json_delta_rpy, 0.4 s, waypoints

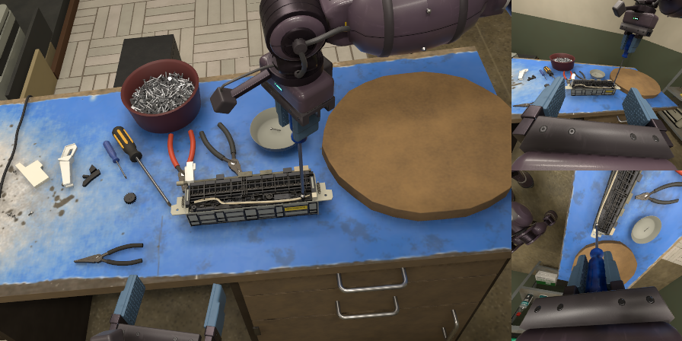R 653 -247 258, 2 0 -100, 97 -24 2, 24. L 609 37 235, 55 -84 -1, -84 -55 0, 94. Camera 329 103 801, 47 -37 -80, -73 -67 -11

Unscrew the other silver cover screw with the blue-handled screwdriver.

{"right": {"position": {"x": -1.3, "y": -0.9, "z": -6.0}, "rotation": {"roll": -0.3, "pitch": 0.5, "yaw": 50.8}, "grip": 0.00}, "left": {"position": {"x": 0.8, "y": -0.3, "z": -0.4}}}
